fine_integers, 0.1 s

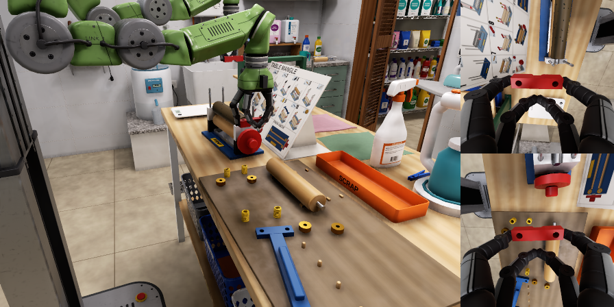R 520 -126 171, -1 0 -100, 100 0 -1, 74, tips 18 -44 146, 18 46 147, -18 4 147, -18 -6 146. L 622 288 299, -1 0 -100, -100 -3 1, 74, tips 18 44 146, 18 -46 147, -18 -5 147, -18 5 147. Base. Camera 140 -877 443, 34 85 -40, 92 -38 -1
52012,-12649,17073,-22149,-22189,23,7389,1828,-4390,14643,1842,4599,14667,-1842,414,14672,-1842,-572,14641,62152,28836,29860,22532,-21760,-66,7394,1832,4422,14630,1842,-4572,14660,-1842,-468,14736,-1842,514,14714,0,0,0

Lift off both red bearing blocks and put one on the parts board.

50406,-17083,14360,-22243,-22119,7,5938,1828,-2452,14396,1842,1639,14220,-1842,-2237,13075,-1842,2044,13109,62592,28902,30284,22573,-21810,22,5918,1833,2374,14344,1842,-1604,14186,-1842,2361,13084,-1842,-2310,13070,12,-6,-3
